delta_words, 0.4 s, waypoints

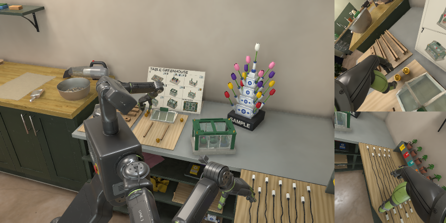R 232 810 683, 0 100 0, 89 0 45, 96, tips 15 -12 123, 21 106 124, 4 106 125, -13 107 122, -28 104 102. L -158 996 1631, 1 100 0, 93 -1 -38, 32, tips 15 -23 124, 24 -70 125, 7 -71 125, -10 -40 66, -21 -39 59. Base. Camera 1065, -1 53 85, 100 1 0

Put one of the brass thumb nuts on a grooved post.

R right 0t500500500 L down 16 away 1 ccw 11t500500500i500500500m500500500r500500500l500499500
